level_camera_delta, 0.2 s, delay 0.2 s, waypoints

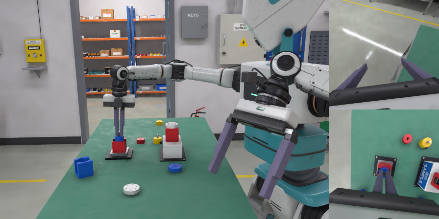R -203 417 1277, -5 100 0, 100 5 1, 8. L 147 298 589, -44 84 -32, -59 0 81, 128. Base. Camera 521, 0 24 97, 100 2 0

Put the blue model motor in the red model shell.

R498509500500500496492 L501500500 B500500500
